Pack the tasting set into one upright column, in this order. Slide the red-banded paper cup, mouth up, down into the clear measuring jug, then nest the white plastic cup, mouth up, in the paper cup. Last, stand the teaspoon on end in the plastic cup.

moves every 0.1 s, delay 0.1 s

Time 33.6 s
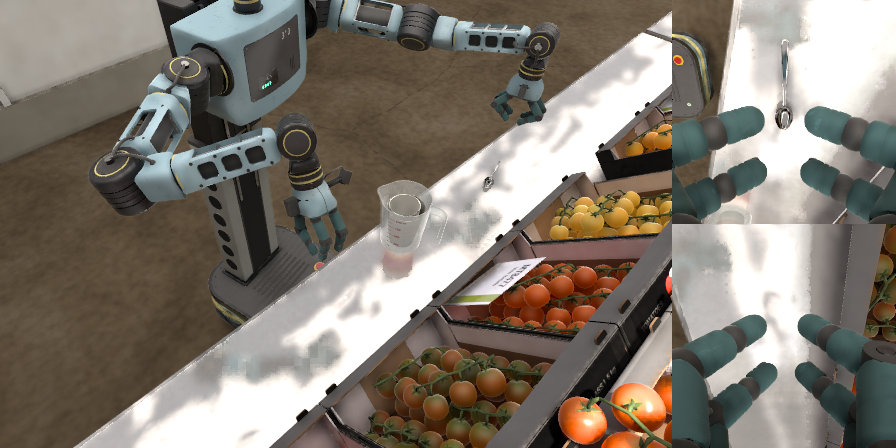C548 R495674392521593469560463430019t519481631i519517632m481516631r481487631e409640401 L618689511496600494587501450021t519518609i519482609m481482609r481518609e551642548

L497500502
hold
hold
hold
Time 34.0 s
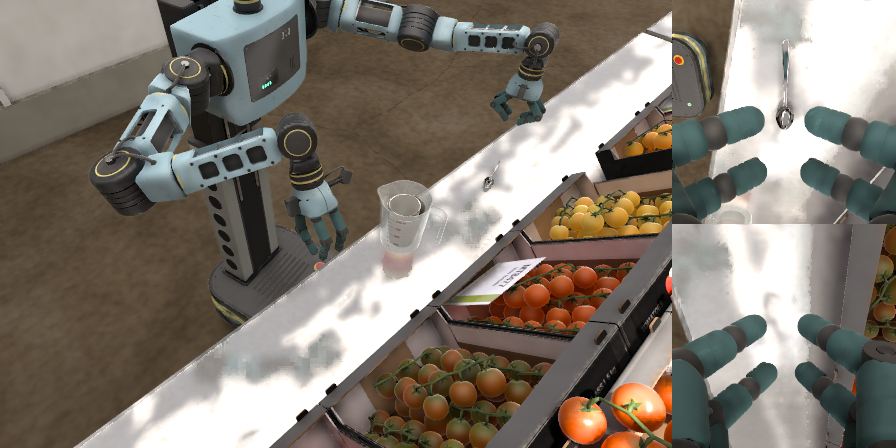C548 R495674392521593469560463430019t519481631i519517632m481516631r481487631e409640401 L617689511496600494587501450021t519518609i519482609m481482609r481518609e551643548

R499501501 L498501502
R499505501e502508500 L498505502e500506499
R499512501e502515500 L498512501e499513498
R499520501e502523500 L498520501e500521498
R500527501e502528500 L498527501e499526498
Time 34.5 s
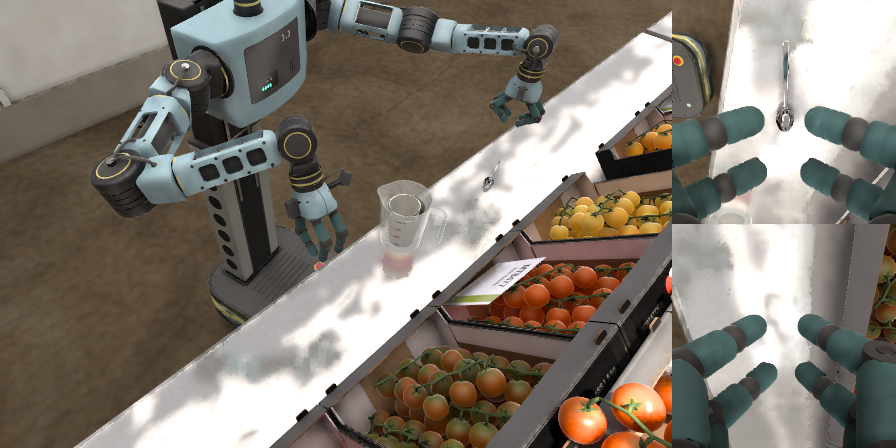C548 R495677392521593469560463430019t519481631i519517632m481516631r481487631e409644401 L617692511496600494587501450021t519518609i519482609m481482609r481518609e551647548

R500533501e501531500 L498533501e499530499
R500534501e501531500 L498534501e499530499
R499530501e501529500 L498530502e500528499
R499527501e501528500 L498528502e500527499
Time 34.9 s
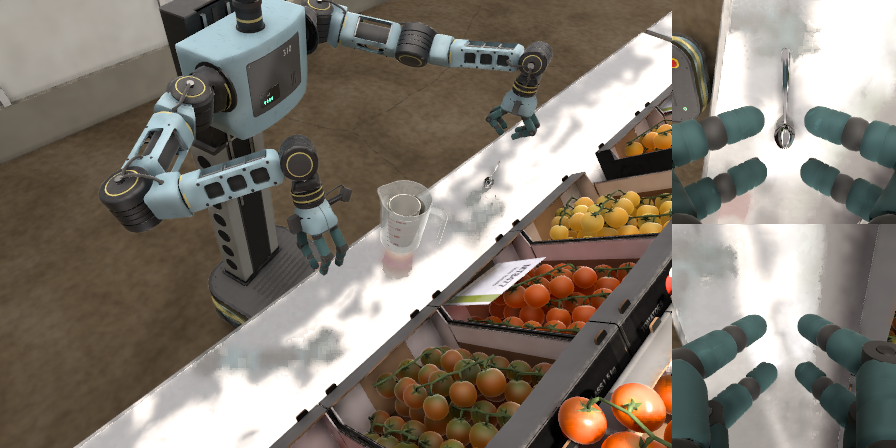C548 R495688392521593469560463430019t519481631i519517632m481516631r481487631e409655401 L617703511496600494587501450021t519518609i519482609m481482609r481518609e551658548

R499526501e501528500 L498527502e500526498
R499527501e502529500 L498527501e499526498
R499527501e502529500 L498527501e499526498
R499526501e502528500 L498526501e499526498
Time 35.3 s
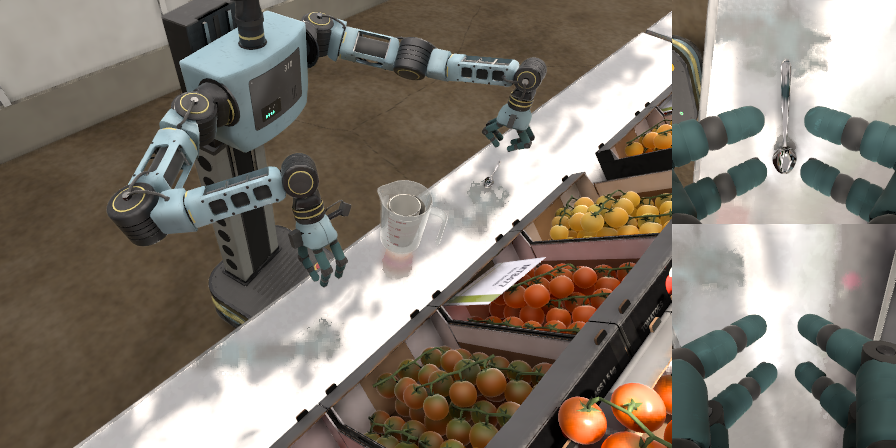C548 R495698392521593469560463430019t519481631i519517632m481516631r481487631e409665401 L617713511496600494587501450021t519518609i519482609m481482609r481518609e551668548

R499525501e502528500 L498526501e500526498
R499522501e503527500 L498522501e500524498
R500517501e503522499 L498516501e499518497
Re502513499 L498508501
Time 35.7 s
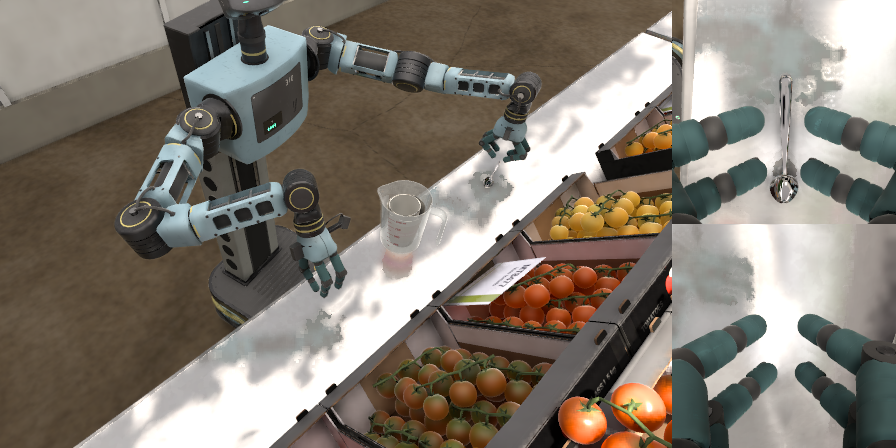C548 R495707392521593469560463430019t519481631i519517632m481516631r481487631e409674401 L617722511496600494587501450021t519518609i519482609m481482609r481518609e551677548

Re502505500 Le499503498
L498501502
hold
hold
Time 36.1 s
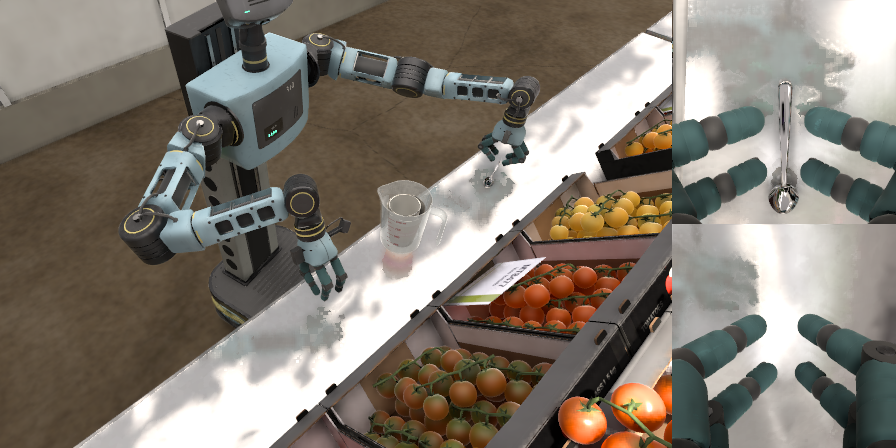C548 R495708392521593469560463430019t519481631i519517632m481516631r481487631e409675401 L617724511496600494587501450021t519518609i519482609m481482609r481518609e551678548

hold
R499500500
L499501502
L499503502
L500505503499500499500
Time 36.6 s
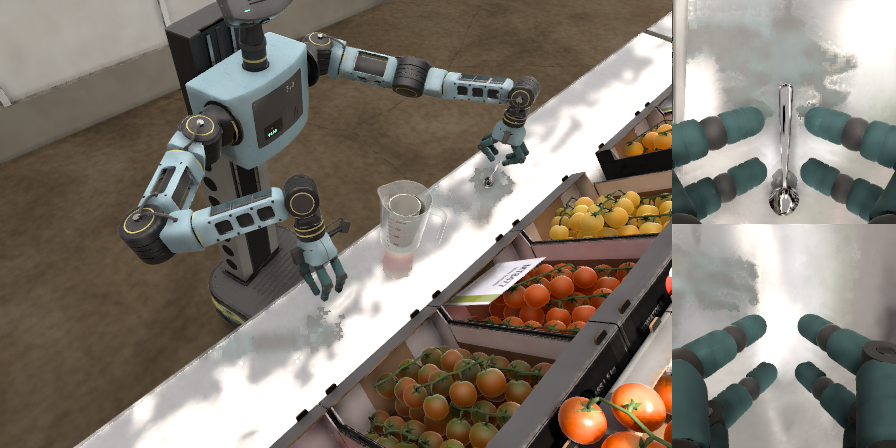C548 R495709392521593469560463430019t519481631i519517632m481516631r481487631e409675401 L617724511495600494587501450021t519518609i519482609m481482609r481518609e551678548

L500506503
L500506503
L500506503
L500506503
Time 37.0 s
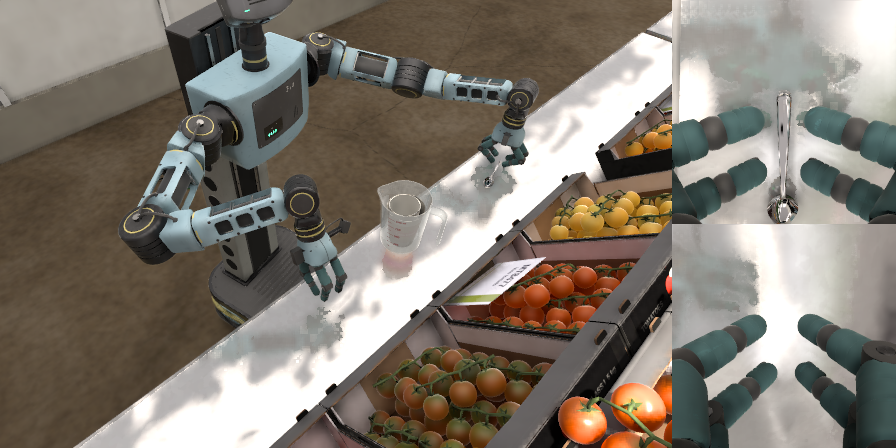C548 R495709392521593469560463430019t519481631i519517632m481516631r481487631e409675401 L618726512496600494587500450021t519518609i519482609m481482609r481518609e552679549

L500506503
L499505502
L498504502
L498503502
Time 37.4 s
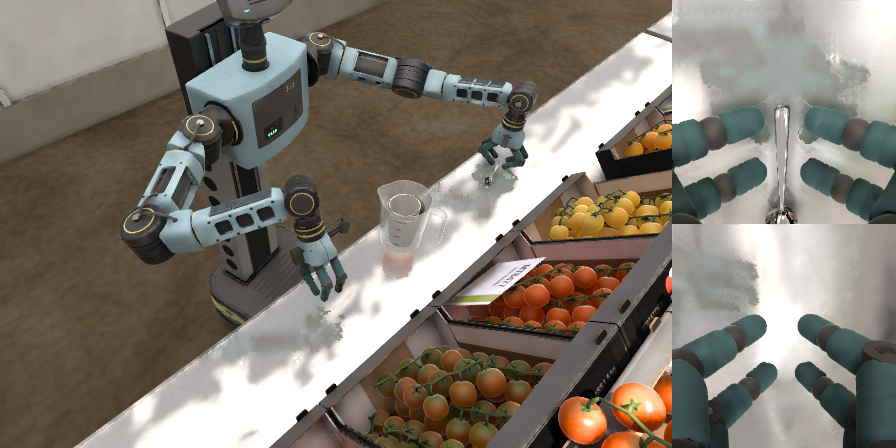C548 R495709392521593469560463430019t519481631i519517632m481516631r481487631e409675401 L619728512496600494587500450021t519518609i519482609m481482609r481518609e551679549

L498503502
L498502501
L498502501
L498502501
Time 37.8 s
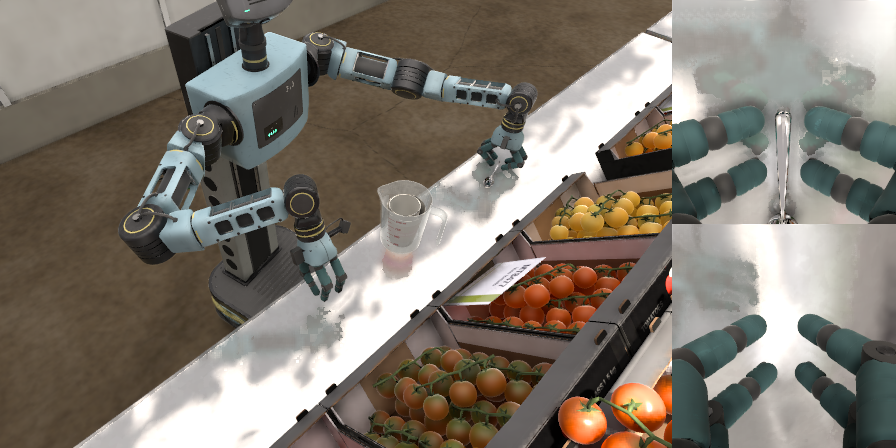C548 R495709392521593469560463430019t519481631i519517632m481516631r481487631e409675401 L619729512496600494587500450021t519518609i519482609m481482609r481518609e551680549

L498503501
L498499501
hold
hold
hold
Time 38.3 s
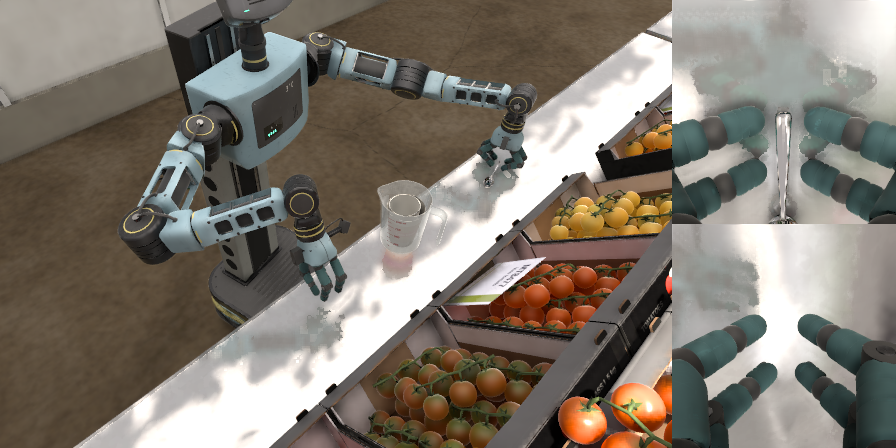C548 R495709392521593469560463430019t519481631i519517632m481516631r481487631e409675401 L619730512496600494587500450020t519518609i519482609m481482609r481518609e551680549

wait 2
Lt500499500i500501500m500501500r500499500
Lt500495500i500505500m500505500r500495500
hold
Lt500495500i500505500m500505500r500495500
Lt500495500i500505500m500505500r500495500
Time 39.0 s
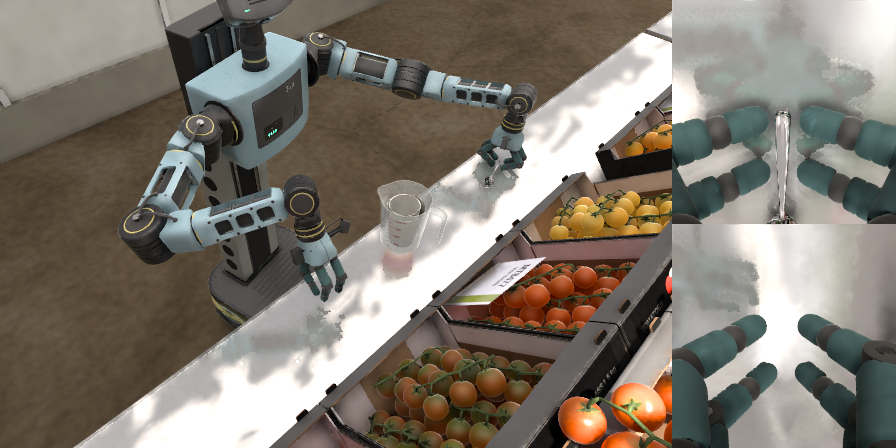C548 R495709392521593469560463430019t519481631i519517632m481516631r481487631e409675401 L619730512496600494587500450013t519514609i519486609m481486609r481514609e551680549

Lt500495500i500505500m500505500r500495500
Lt500495500i500505500m500505500r500495500
Lt500495500i500505500m500505500r500495500
L498500501t500495500i500505500m500505500r500495500
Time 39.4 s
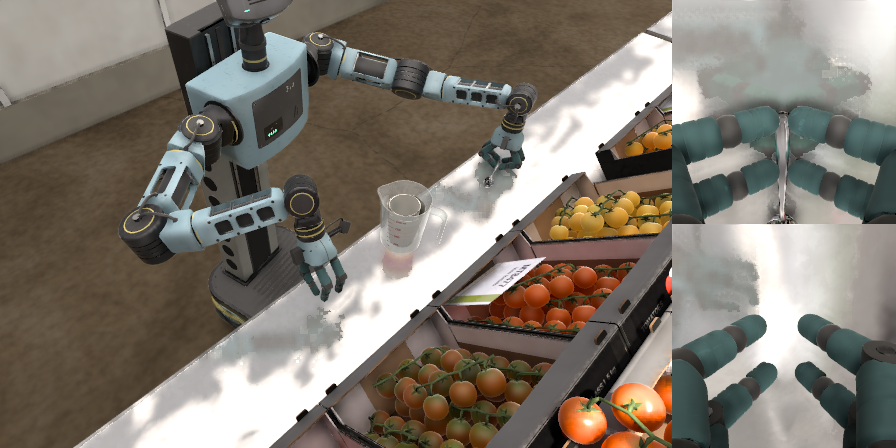C548 R495709392521593469560463430019t519481631i519517632m481516631r481487631e409675401 L619730512496600494587500450002t519508609i519491609m481491609r481509609e551680549

Lt500499499i500501499m500501499r500499499
Lt500497497i500505496m500504497r500496497
Lt500495494i500509492m500507493r500493493
Lt500493494i500510491m500509492r500491492
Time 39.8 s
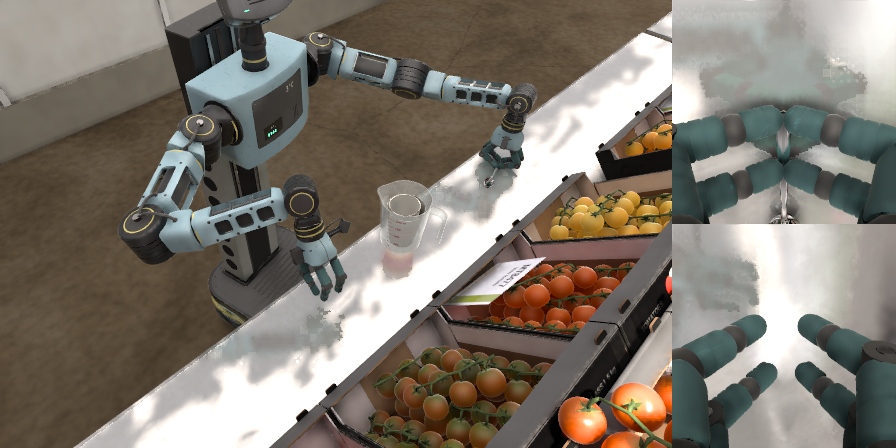C548 R495709392521593469560463430019t519481631i519517632m481516631r481487631e409675401 L619729512496600494587500450000t519507609i519492609m481492609r481507609e551680549

Lr500491493
hold
L498493501500501499500
L497482499500502499500
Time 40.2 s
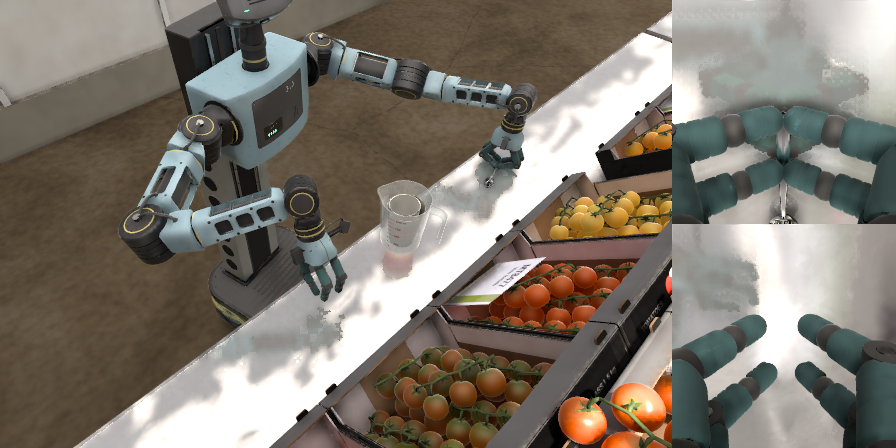C548 R495709392521593469560463430019t519481631i519517632m481516631r481487631e409675401 L619729512496600494587500450000t519507609i519492609m481492609r481507608e551680549

L492468493501506499500
L485457485502511498500
L479450478504515497500
L475447473505518496500
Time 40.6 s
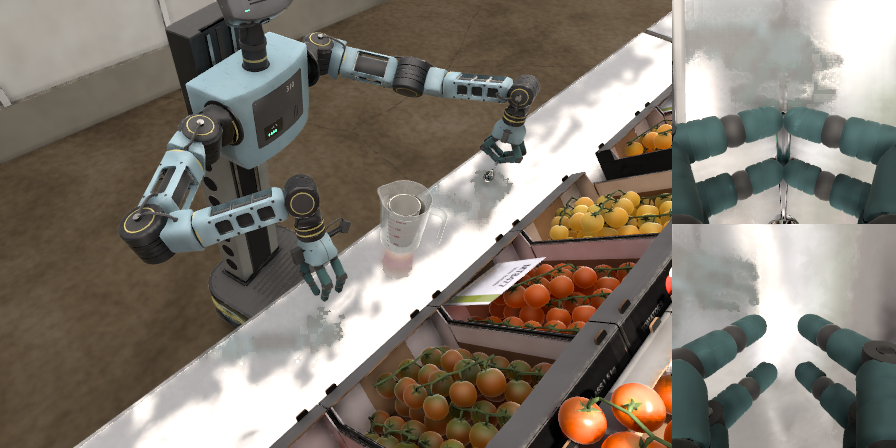C548 R495709392521593469560463430019t519481631i519517632m481516631r481487631e409675401 L616718509498600496582499442000t519507609i519492609m481492609r481507609e552677549

L472446470506520495500
Re502502500 L471447468506521494500e495474483
L470450466507521493500e493471483
L469454466507520492500e492471483
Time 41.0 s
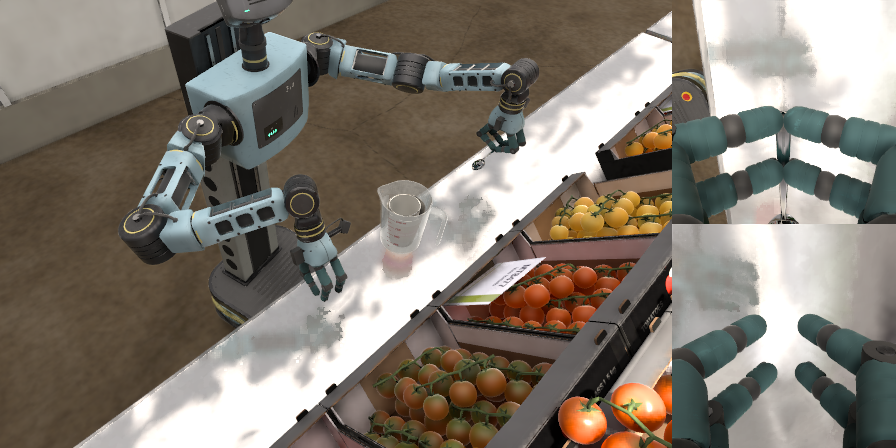C548 R495709392521593469560463430019t519481631i519517632m481516631r481487631e409675401 L607699497505600503565499424000t519507609i519492609m481492609r481507609e550669544

L469458466507519490500e491474483
L470462467506519489500e491474486
L470465468506519488500e491473488
L470468469505518487500e491473489
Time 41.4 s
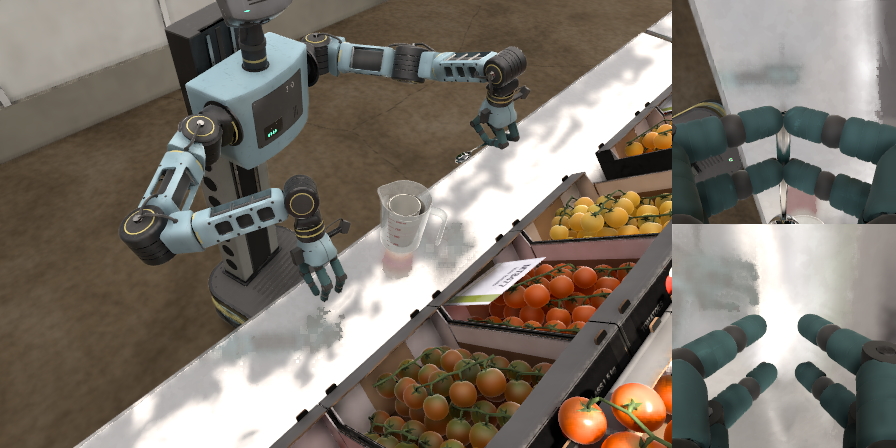C548 R495709392521593469560463430019t519481631i519517632m481516631r481487631e409676401 L597685485519598509545499411000t519507609i519492609m481492609r481507609e548660539

L470471469505518486500e489475491
L470474469504518486500e489475491
L470477469504517485500e487475492
L471479470503517485500e488478492
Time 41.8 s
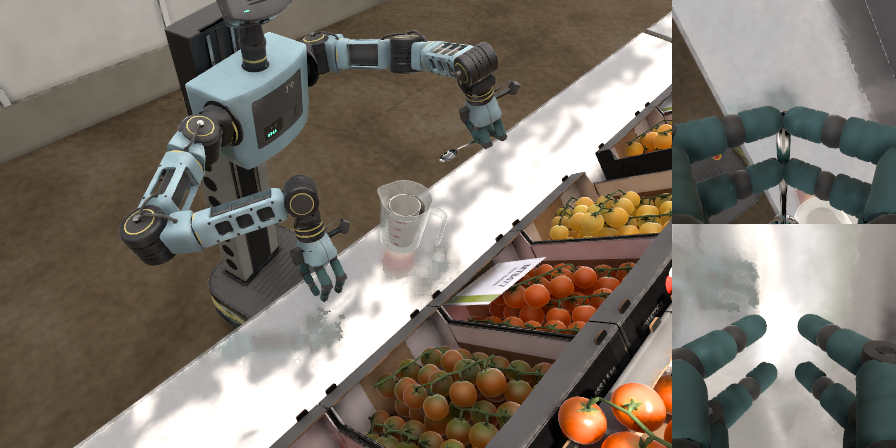C548 R495709392521593469560463430019t519481631i519517632m481516631r481487631e409676401 L587674473538592509524499403000t519507609i519492609m481492609r481507609e544651536

L471482471502516484500e489484492
L471483471501516484500
L471485472500516483500
L471487472499516483500
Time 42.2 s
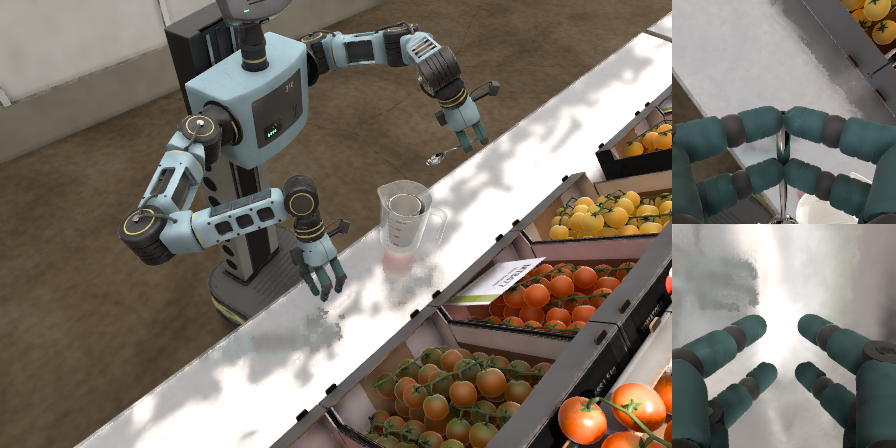C548 R495709392521593469560463430019t519481631i519517632m481516631r481487631e409676401 L577668462557582502504500400000t519507609i519492609m481492609r481507609e540646533

L471489473498516482500t500494495i500511491r500492494
L471490473497515482500
L472492474497515482500
L472493475496515483500
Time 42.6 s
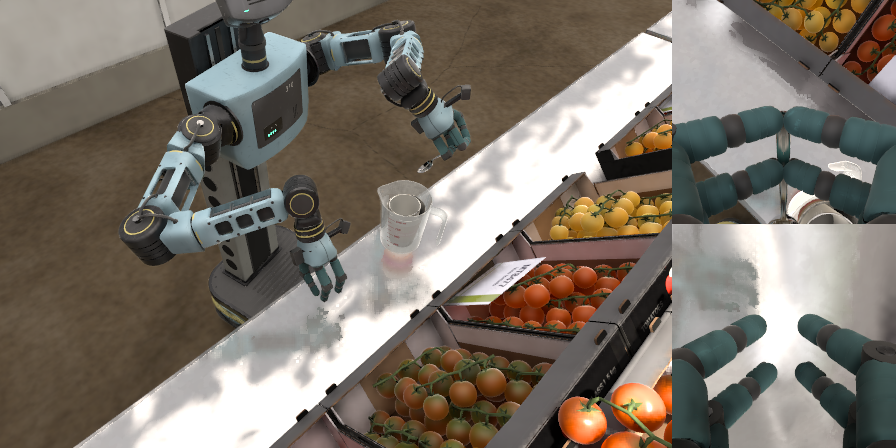C548 R495709392521593469560463430019t519481631i519517632m481516631r481487631e410676401 L567664451573567488485499401000t519507609i519492609m481492609r481507609e538644531

L472494476496514483500
L473494477495514483500
L476496479495512485500
L481497483496510488500
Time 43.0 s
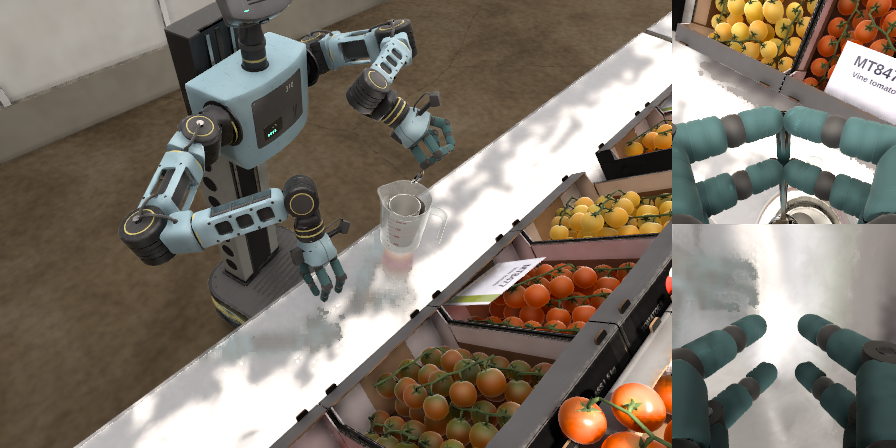C548 R495709392521593469560463430019t519481631i519517632m481516631r481487631e410676401 L558661441582550472468500405000t519507609i519492609m481492609r481507609e536643529

L487498489497507492500
hold
L497499500499502498500
hold
